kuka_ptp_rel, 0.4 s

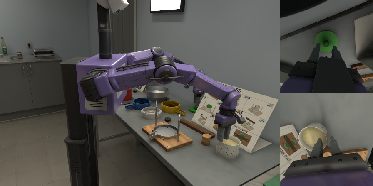R joints 110 -5 20 50 1 -74 -85, 642 -110 102, 0 0 -100, -80 -59 0, 28. L joints 106 46 41 63 -40 -75 33, 591 438 61, 0 0 -100, 11 -99 0, 42. Torso joints 772. Base. Camera 354 -1029 620, -12 94 -32, 99 13 1

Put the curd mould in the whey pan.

R: PTP_REL {A1 -2.98, A2 -0.47, A3 -0.51, A4 -1.64, A5 -0.80, A6 1.72, A7 -0.68}
L: PTP_REL {A1 -2.97, A2 -1.02, A3 0.08, A4 -1.82, A5 -0.08, A6 2.46, A7 -1.59}
